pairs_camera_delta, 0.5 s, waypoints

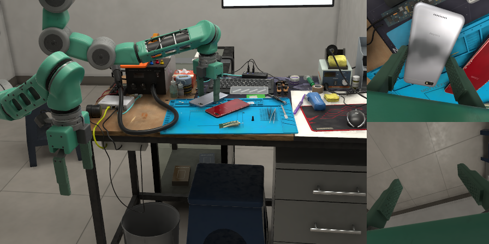R -242 123 1113, 5 91 42, 26 -42 87, 104. L 95 -94 1835, 5 91 42, 68 28 -68, 69. Base. Camera 707, -5 -91 -42

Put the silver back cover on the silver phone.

R: position x=+0 y=+0 z=+0 | L: position x=+0 y=+1 z=+0 rotation rx=+0.0 ry=+0.0 rz=+0.1 grip=+15 | base forward=+0 left=+0 turn_left=+0.0
